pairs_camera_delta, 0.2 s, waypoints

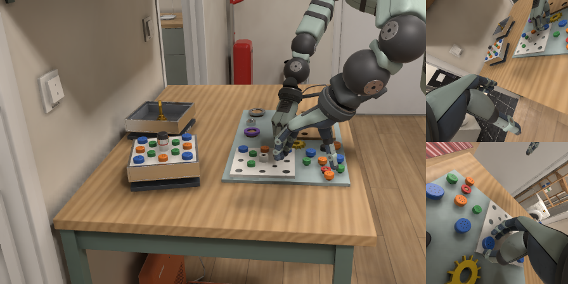R 199 6 1258, 6 91 41, -51 38 -77, 32, tips 12 17 104, 20 61 105, 5 62 105, -9 35 48. L 174 30 854, 5 91 41, 81 20 -55, 81, tips 13 10 103, 18 -89 104, 3 -89 105, -11 -90 102. Base. Camera 563, -5 -91 -40

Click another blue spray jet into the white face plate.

R: position x=-11 y=+3 z=-18 grip=+4 thumb thumb_x=+0 thumb_y=-2 thumb_z=+0 index index_x=+0 index_y=+2 index_z=+0 middle middle_x=+0 middle_y=+2 middle_z=+0 ring ring_x=+0 ring_y=-1 ring_z=+7 | L: position x=+0 y=+0 z=+0 rotation rx=+0.0 ry=-0.4 rz=-0.1 | base forward=+0 left=+0 turn_left=+0.0
